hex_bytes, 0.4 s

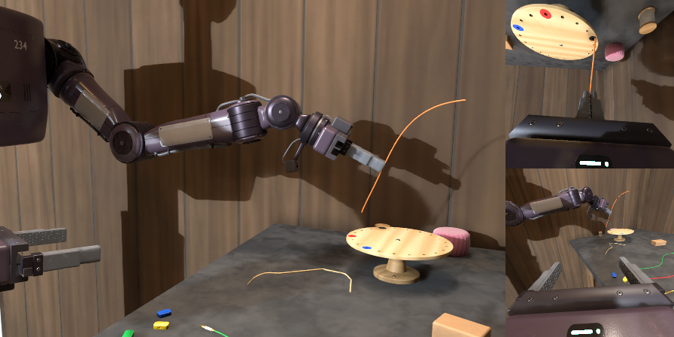R -250 191 603, 74 8 67, 68 -1 -74, 110. L 240 109 851, 86 46 -24, 30 -7 95, 2. Camera 1101, 0 14 99, 100 0 0

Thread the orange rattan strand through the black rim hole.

8008008008008008000008138078C87B1731723F70
